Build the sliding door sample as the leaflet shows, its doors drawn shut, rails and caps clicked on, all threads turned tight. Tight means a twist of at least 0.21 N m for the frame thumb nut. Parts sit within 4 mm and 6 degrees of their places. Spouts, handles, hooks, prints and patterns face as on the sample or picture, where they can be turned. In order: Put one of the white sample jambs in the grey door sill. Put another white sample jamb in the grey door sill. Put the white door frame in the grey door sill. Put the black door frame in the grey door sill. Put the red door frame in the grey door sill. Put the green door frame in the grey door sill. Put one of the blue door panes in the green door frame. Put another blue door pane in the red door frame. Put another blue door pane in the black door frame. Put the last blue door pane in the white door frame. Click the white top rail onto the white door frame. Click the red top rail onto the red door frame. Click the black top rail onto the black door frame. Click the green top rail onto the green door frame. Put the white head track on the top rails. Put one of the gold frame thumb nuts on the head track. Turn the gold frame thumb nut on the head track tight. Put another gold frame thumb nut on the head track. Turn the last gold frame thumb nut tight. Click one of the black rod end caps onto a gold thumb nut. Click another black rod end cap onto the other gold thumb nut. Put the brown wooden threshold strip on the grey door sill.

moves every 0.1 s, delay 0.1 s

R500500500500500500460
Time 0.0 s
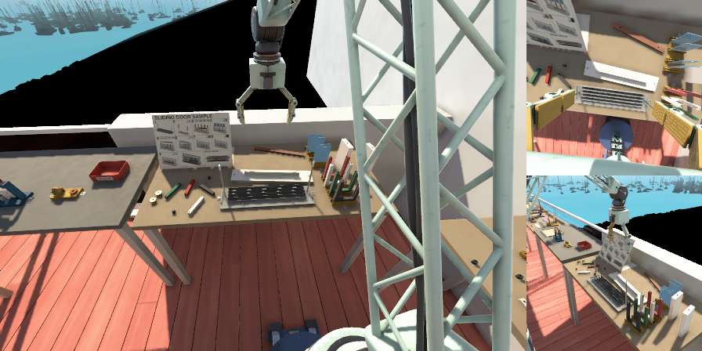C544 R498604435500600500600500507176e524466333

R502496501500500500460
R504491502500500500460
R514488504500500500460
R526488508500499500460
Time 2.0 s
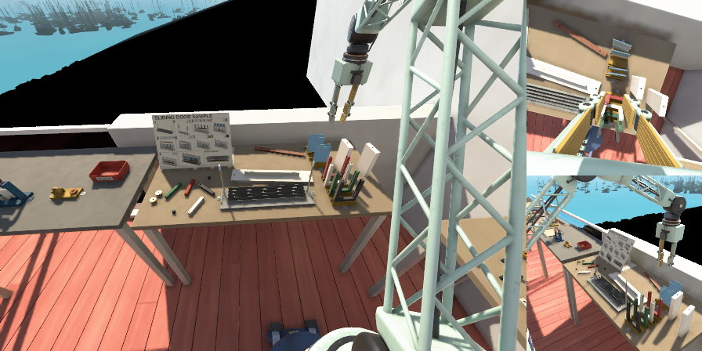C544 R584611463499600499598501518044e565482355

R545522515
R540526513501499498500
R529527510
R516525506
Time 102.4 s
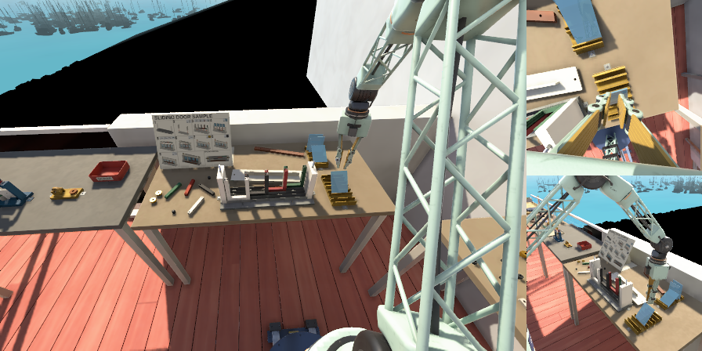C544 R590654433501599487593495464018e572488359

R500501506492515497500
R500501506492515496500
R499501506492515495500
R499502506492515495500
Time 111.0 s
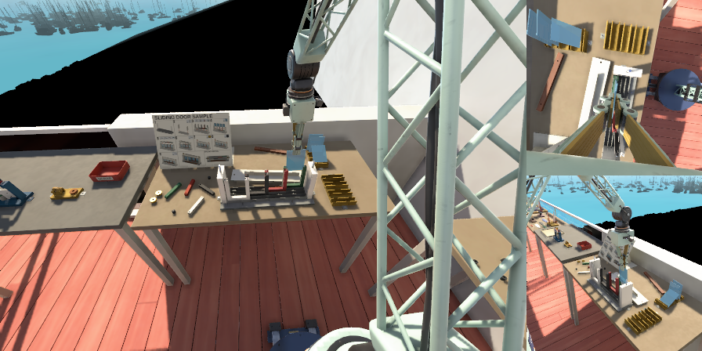C544 R531629424504600501508500400002e537466336

R501544500
R501540500
R500529500501500500500
R500517499
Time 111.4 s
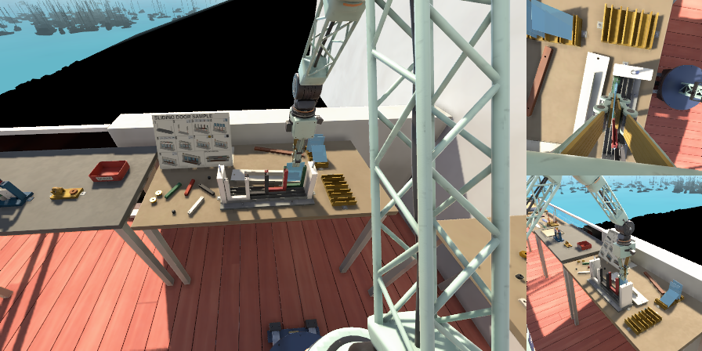C544 R532648424500600500508500400002e538474347

R500506499
hold
R500501500
hold
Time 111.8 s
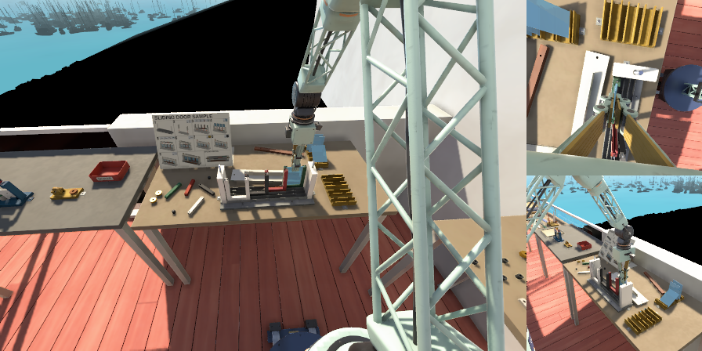C544 R532652424500600501508501400002e538476349

R500501500500500500510
hold
hold
hold
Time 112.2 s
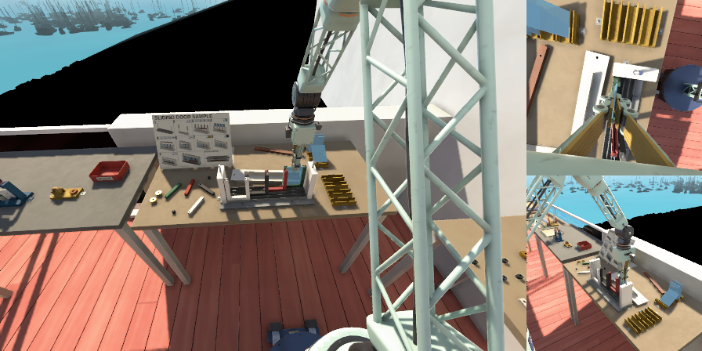C544 R532652424500600501508501400009e538476349

hold
hold
hold
R500493500
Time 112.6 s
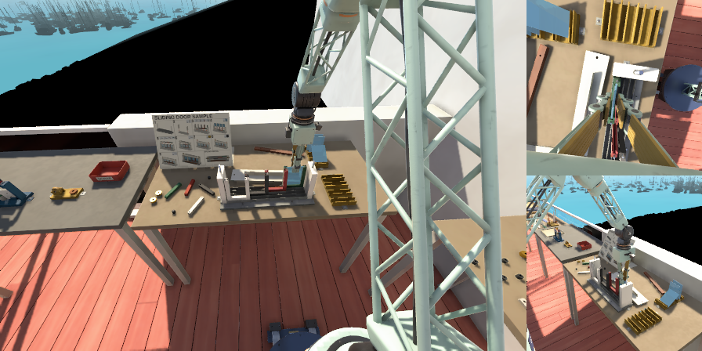C544 R532652424500600501508501400016e538476349

R500485501500500500540
R501473501499499500540
R503465503499498500540
R508461510498493500540
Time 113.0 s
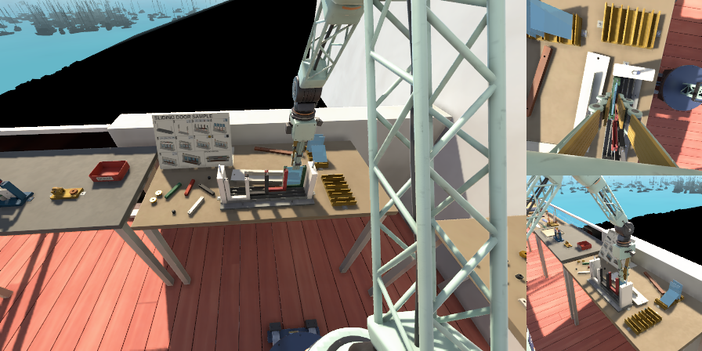C544 R532646424500600501509501400020e539473345

R513464518497487500540
R516475524497484500540
R517485525497483500536
R518494527497482500500
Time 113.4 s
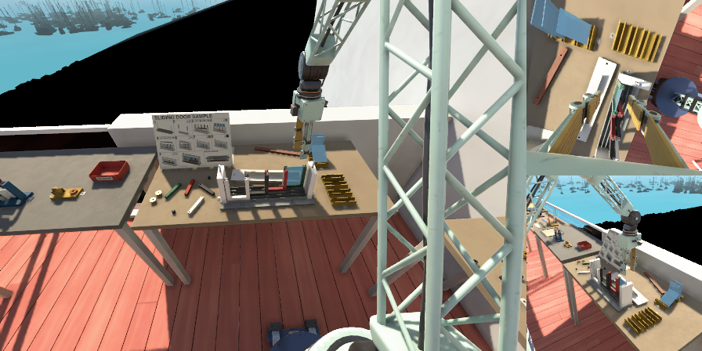C544 R537630431500600498525498403076e542470343

R519499527497482500500
R519502526497482500500
R519504526497482501500
R519506526498483501500
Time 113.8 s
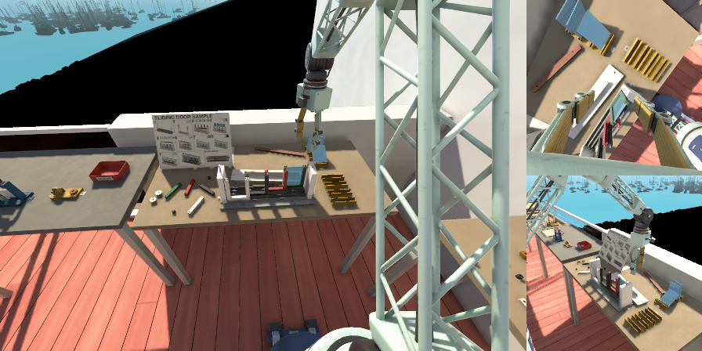C544 R545628443501600492551493414098e546478352

R518508526498483501500
R518509526498482501500
R519510526498482501500
R518510525498483502500
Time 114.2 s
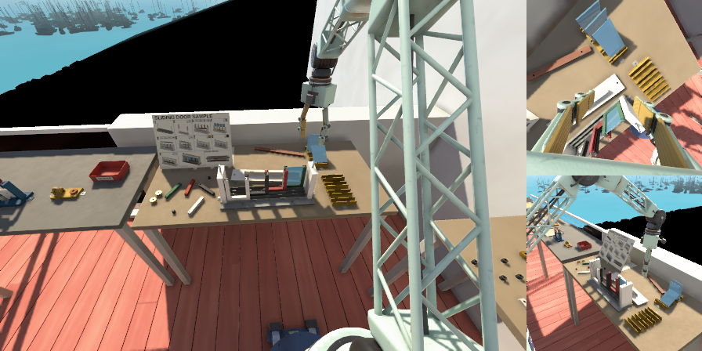C544 R553631454501599487572491432098e550489362

R518511526498483502500
R519513526498483502500
R519515526498483502500
R519516526498482502500
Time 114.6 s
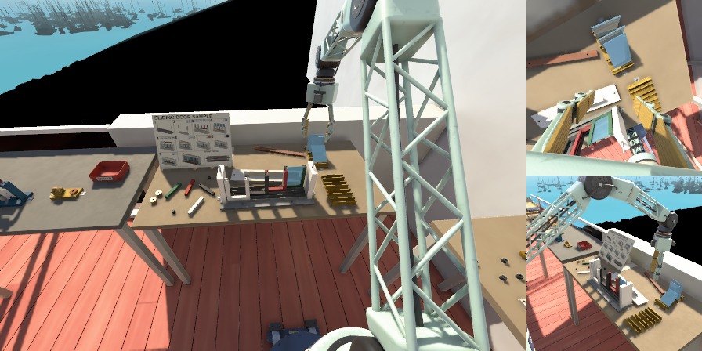C544 R561635466501598482588491454098e555502373

R518518526498482502500
R518521525498483503500
R518525525498483503500
R518531525498483503500
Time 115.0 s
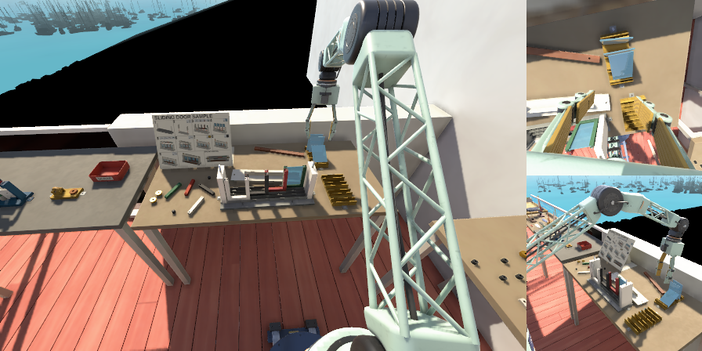C544 R569642477501598478598494480098e559520385

R517537525498484503500
R514543520499487502500
R510544514499491501500
R505536508500495500500
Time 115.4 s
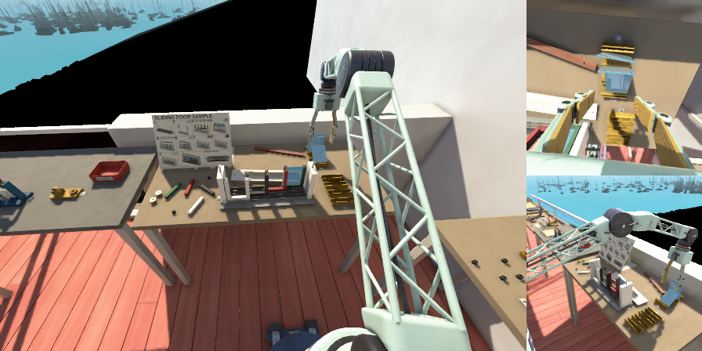C544 R577658487502597474600499504098e563546395

R503528504501498500500
R501516500
R500509501
R500504500
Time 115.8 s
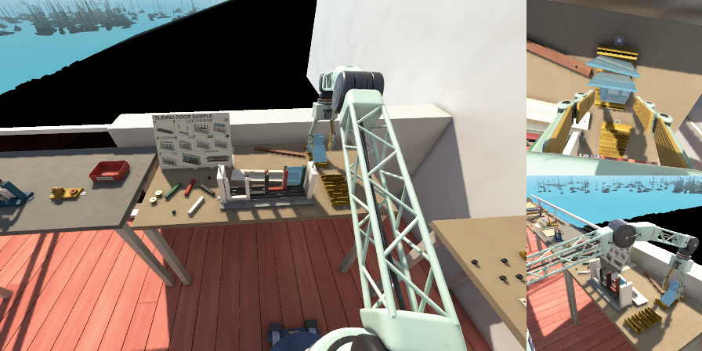C544 R578670489502596473600500508098e564557399

R500501500
hold
hold
hold
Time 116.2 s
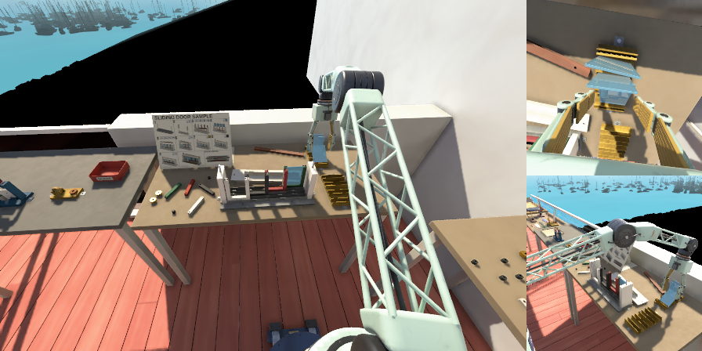C544 R578671489502596474600500508098e564556399

R500505500
R500510500
R500514501
R500514501
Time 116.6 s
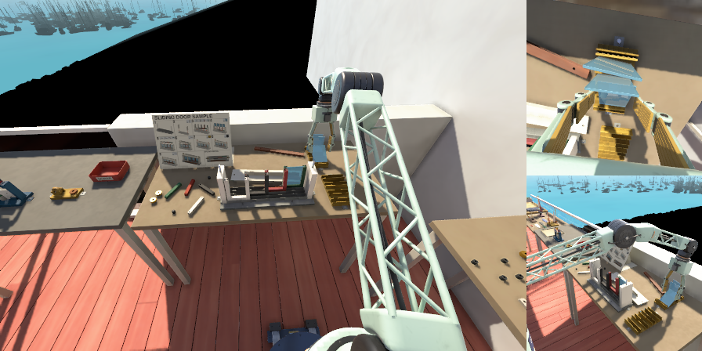C544 R578674489502596474600500508098e564557399

R500512500
R500509500
R500505500
hold
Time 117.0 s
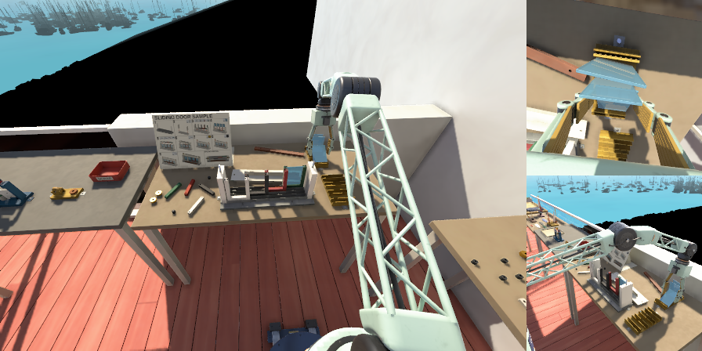C544 R578679490502596474600500508098e564561400

R500500500
R500500500501501500460
R500501500500501500460
R500499500500500500460
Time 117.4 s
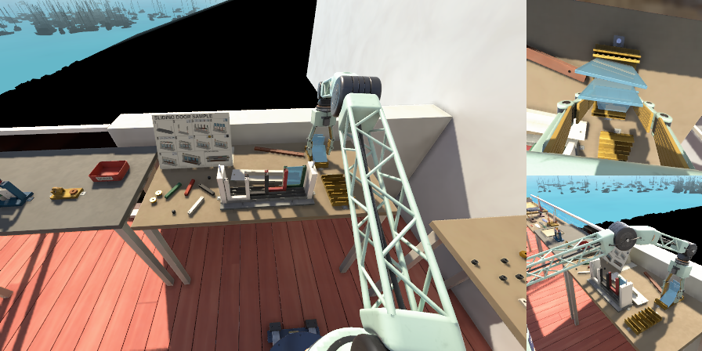C544 R578679489502597474600500507098e564560400

hold
R500499500500500500460
R500501500500500500490
R500500500500500500490
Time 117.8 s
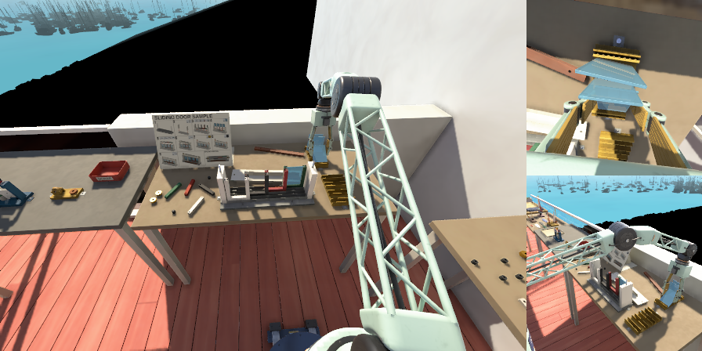C544 R578679489502597474600500508082e564561400

R500500500500500500490
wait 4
R500493500
R501484499
R501474495501500500500
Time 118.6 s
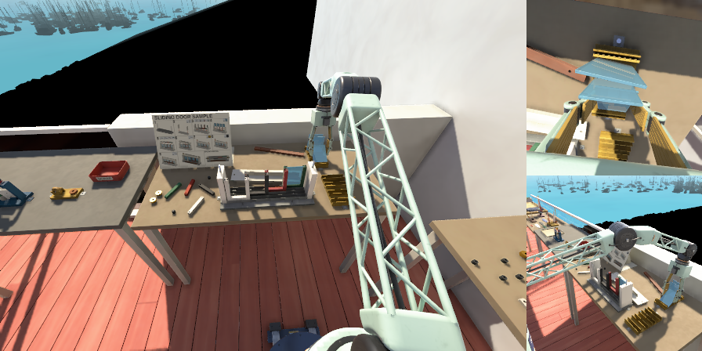C544 R578678489502597474600500508082e564560399

R502470489502500500500
R504473481504500500500
R505481474505500501500
R505485471505500501500
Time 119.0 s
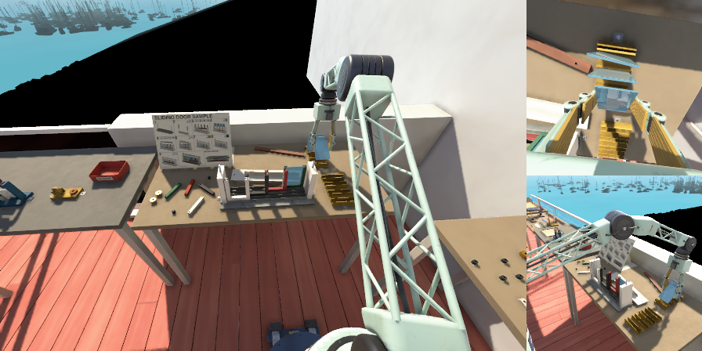C544 R579667485503597478600499508082e565542394

R506487468505500501500
R507489462506500501500
R509492458507500501500
R509493454507500501500
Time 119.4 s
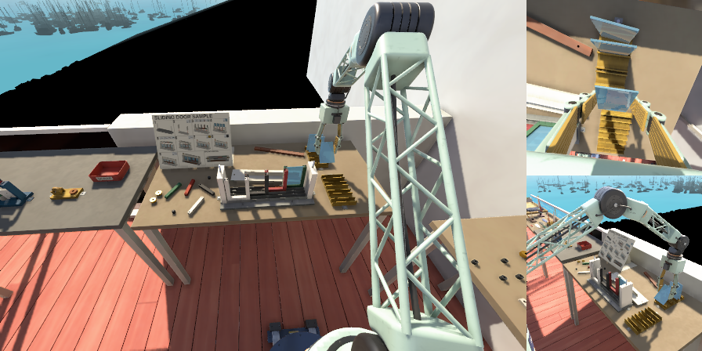C544 R582662470501599488600500508082e567516381

R509495451507500501500
R510497448507500501500
R511499448507500501500
R510503450507500501500
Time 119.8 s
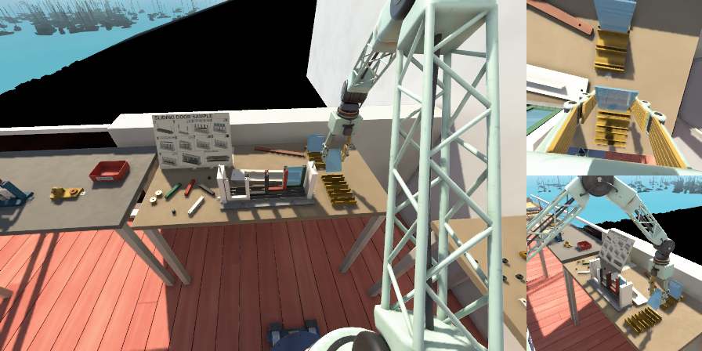C544 R587660449500600503600499508082e570493364

R508507455506500501500
R506512467504500501500
R504515481501501500500
R501513492
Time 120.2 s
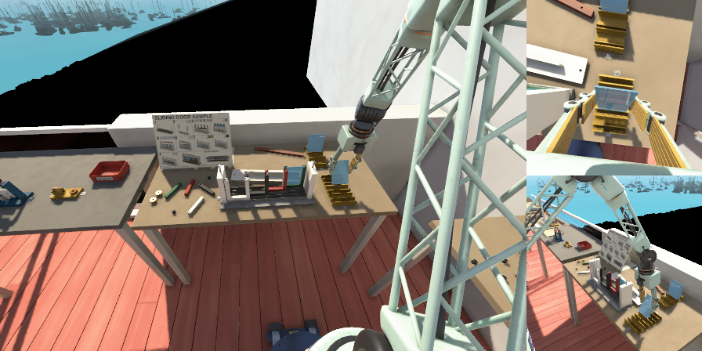C544 R590663430499599516600500508082e575482352

R500508498
R500503501
hold
hold
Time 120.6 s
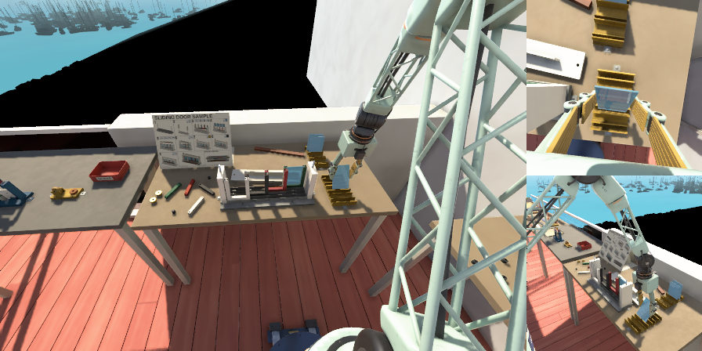C544 R591667427500599514600499507082e575483354

hold
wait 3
R500504498
R500509496499500500500
R500511496
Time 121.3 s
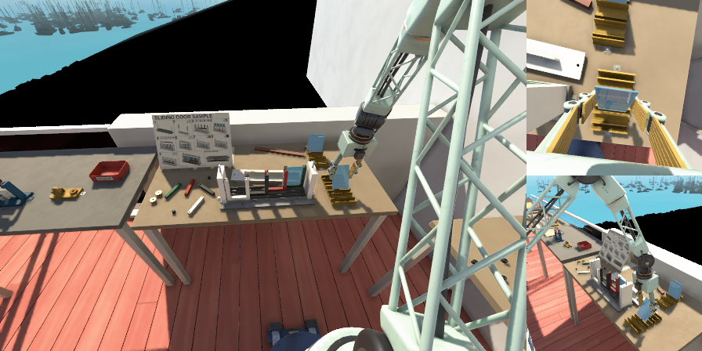C544 R591667427500599514600499507082e576484354

R500510496
R500509496
R500509497499500500500
R500507499497500500500
